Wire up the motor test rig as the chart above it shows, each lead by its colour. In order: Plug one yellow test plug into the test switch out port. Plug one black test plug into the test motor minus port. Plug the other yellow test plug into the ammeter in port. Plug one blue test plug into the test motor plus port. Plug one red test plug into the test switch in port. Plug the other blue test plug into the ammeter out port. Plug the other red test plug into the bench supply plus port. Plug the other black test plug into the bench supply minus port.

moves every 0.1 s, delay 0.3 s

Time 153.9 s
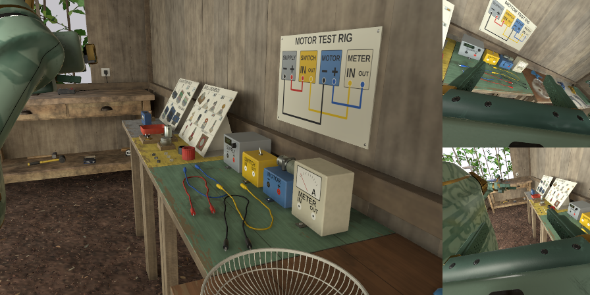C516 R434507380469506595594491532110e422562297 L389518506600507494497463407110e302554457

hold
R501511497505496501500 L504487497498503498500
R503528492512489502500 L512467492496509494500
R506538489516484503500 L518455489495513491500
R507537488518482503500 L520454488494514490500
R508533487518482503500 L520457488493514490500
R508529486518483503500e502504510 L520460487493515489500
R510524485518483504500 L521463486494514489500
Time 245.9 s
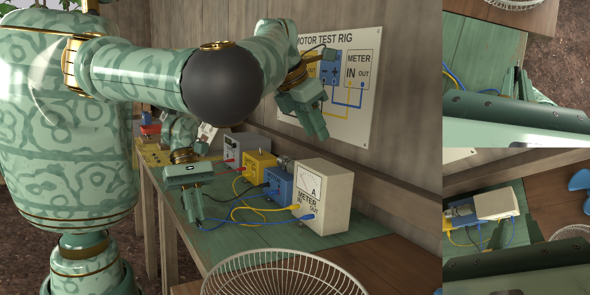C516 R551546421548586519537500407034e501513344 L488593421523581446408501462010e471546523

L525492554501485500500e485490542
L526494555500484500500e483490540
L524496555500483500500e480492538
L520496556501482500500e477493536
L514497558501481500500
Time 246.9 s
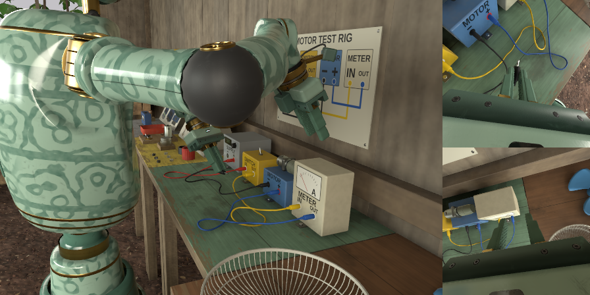C516 R551546422548586519537500407034e501513344 L502584479547581464440500420010e452538567

L492503555501480500500
L491503555501480500500
L490503555500480500500
L490503556500480501500
L490503556500480501500
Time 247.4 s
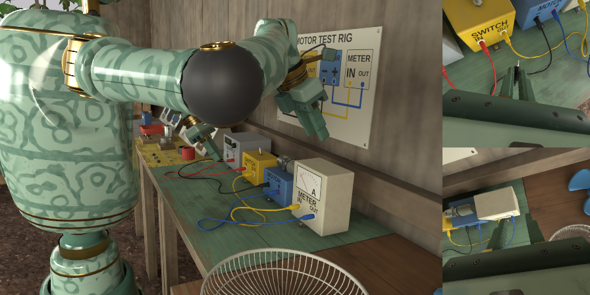C516 R551546422548586519537500407034e501513344 L499585509556581484473499404010e433535581

L491503555500480500500
L492505553501480500500
L493508549501481500500
L498515537500484500500
L504521525500488500500
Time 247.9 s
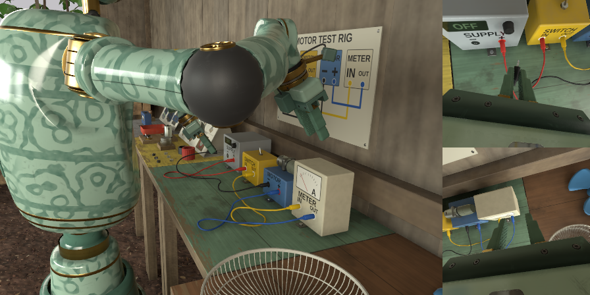C516 R551546422548586519537500407034e501513344 L494587539558581504509499400010e413530588

L511523514500492500500
L513519508501495500500
L508511503
L502503501500499500500
hold
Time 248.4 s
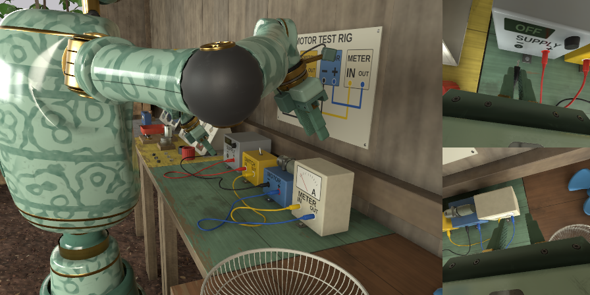C516 R551546422548586519537500407034e501513344 L494595556555581519534499406010e409531588

hold
hold
hold
hold
hold
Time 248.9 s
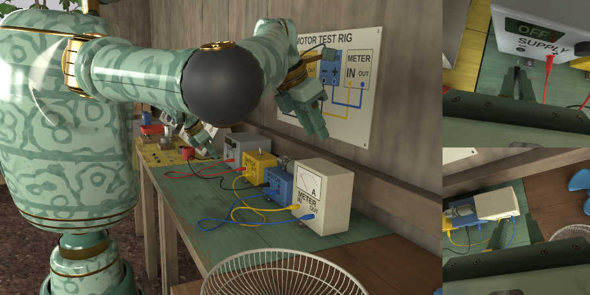C516 R551546422548586519537500407034e501513344 L496598557554581521537499407010e411533587

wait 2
L504497502500499501500
L509495503
L510496504500499501500
L509499504
L508499503
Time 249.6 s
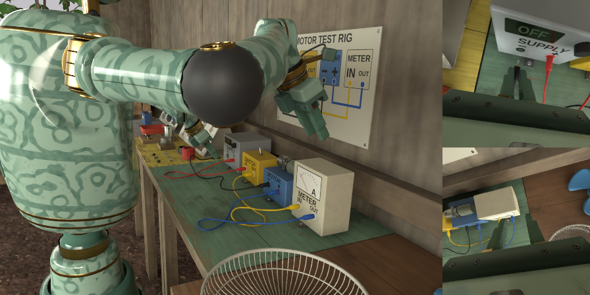C516 R551546422548586519537500407034e501513344 L497598557554582521537499407010e412533587

L507499503
L505499503
L505499502
hold
hold
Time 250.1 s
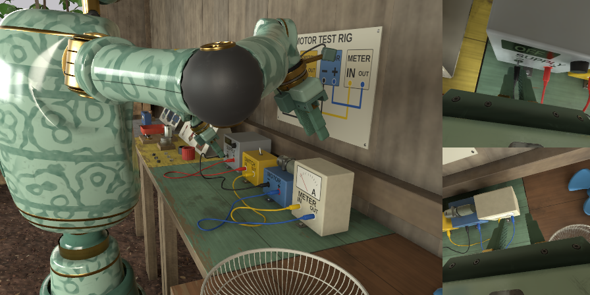C516 R551546422548586519537500407034e501513344 L501597559552583521538499407010e415533587

hold
hold
hold
hold
hold
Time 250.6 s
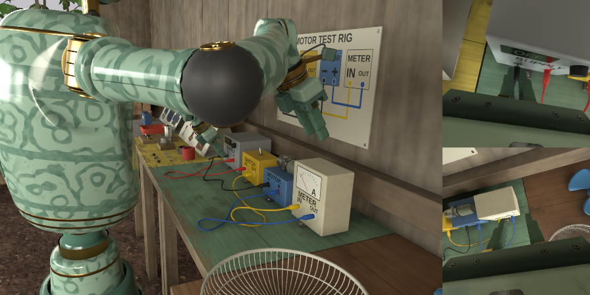C516 R551546422548586519537500407034e501513344 L502597560552583521538500407010e416533587

hold
hold
hold
L505499502
L508499503
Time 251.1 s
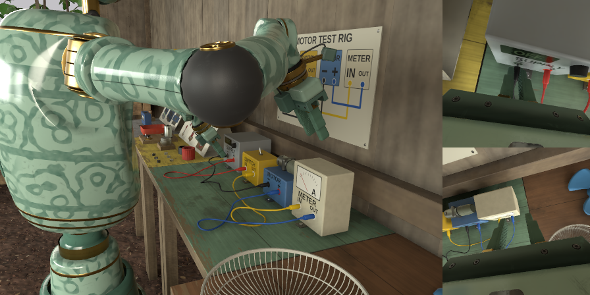C516 R551546422548586519537500407034e501513344 L502597560552583521538500407010e416533587

L510499504
L511499505
hold
hold
L504499502
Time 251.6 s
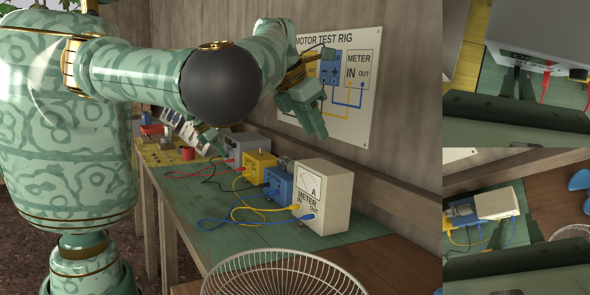C516 R550546422548586519537500407034e501513344 L504597560552583521538499407010e416533586

L502499501
L500499501
L499499500
hold
hold
L500499500500500499524
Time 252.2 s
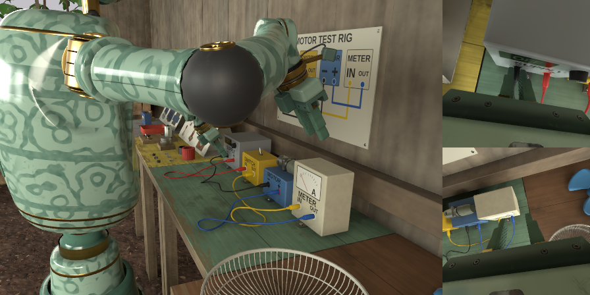C516 R551546422548586519536500407034e501513344 L504597560552583521538499407010e416533586

hold
hold
L499498499
L494489498
L488477496500500501500
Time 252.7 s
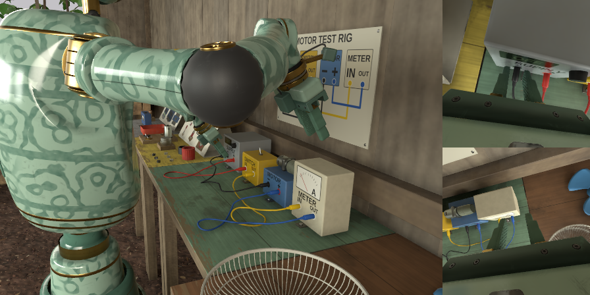C516 R551546422548586519537500407034e501513344 L504597560553582521538499407034e416533586

L481466496
L477458497500500502500
L474456502499501504500
L474458506498501506500
L477464508498501506500
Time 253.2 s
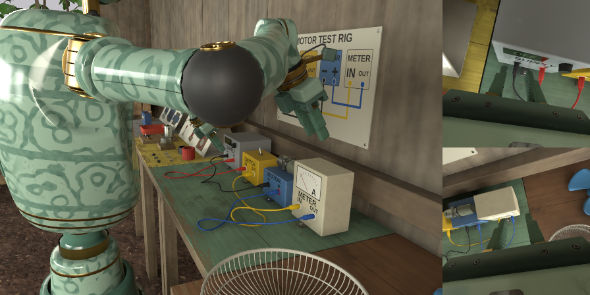C516 R551546422548586519537500407034e501513344 L499589559553582521538499407034e412529588

L482473507499501505500
L489485504499500503500
L496494502
L500499501500500501500
hold
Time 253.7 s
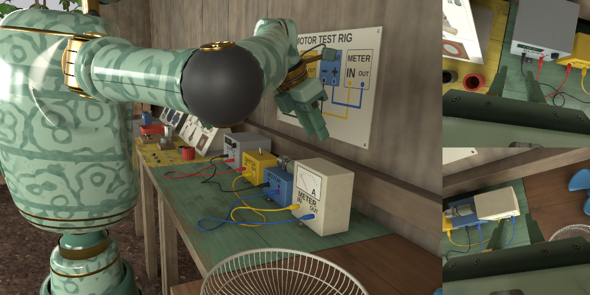C516 R551546422548586519537500407034e501513344 L487569561547587518536500407034e401518591

hold
L499499499
hold
hold
hold
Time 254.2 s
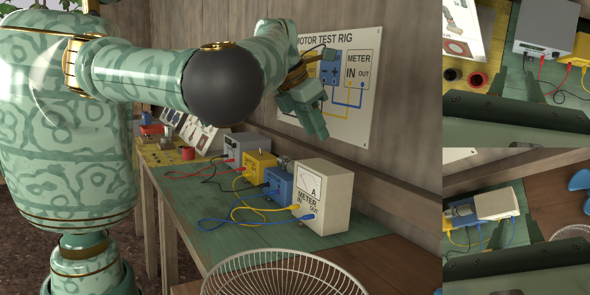C516 R551546422548586519537500407034e501513344 L486568562545587518536500407034e401517591

hold
hold
hold
hold
hold
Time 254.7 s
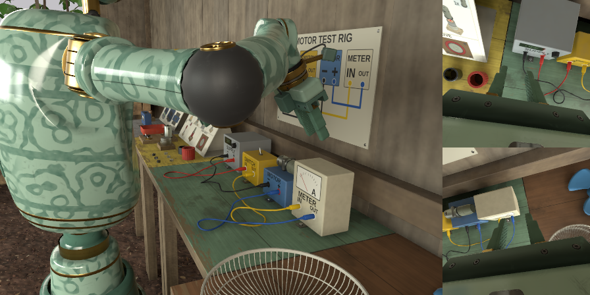C516 R551546422548586519537500407034e501513344 L486567561545587518536500407034e401517591

hold
hold
hold
